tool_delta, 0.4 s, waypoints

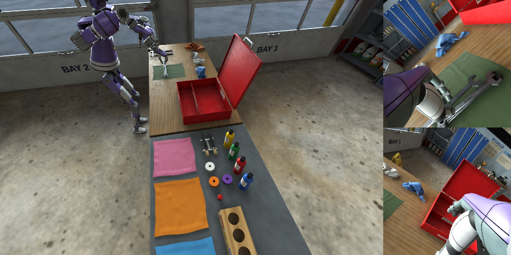R -303 469 1128, 0 100 0, 99 0 12, 96, tips 15 -12 123, 21 106 124, 4 106 125, -13 107 122. L -290 796 1517, -1 100 4, -100 -1 2, 6, tips 16 -34 124, 21 -57 125, 4 -53 125, -13 -50 121. Base. Camera 1734, -1 76 64, 100 2 0

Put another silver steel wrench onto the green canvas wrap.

R501499500 L539487520501500502494t498482493i499511496m500505498r500502499 B500500500
